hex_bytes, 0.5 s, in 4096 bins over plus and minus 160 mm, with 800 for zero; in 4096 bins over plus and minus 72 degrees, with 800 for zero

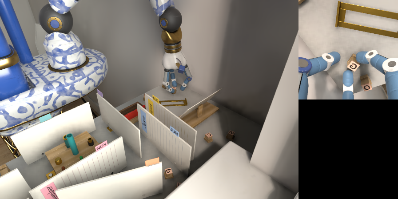R 85 442 689, 10 99 -4, -94 11 33, 29, tips 0 -23 147, 20 11 147, -20 11 146. Base. Camera 470, -3 59 81, 100 5 0

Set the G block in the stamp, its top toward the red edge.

80480C80F800800800D1C8008008007D47F580E8287F480D800800800
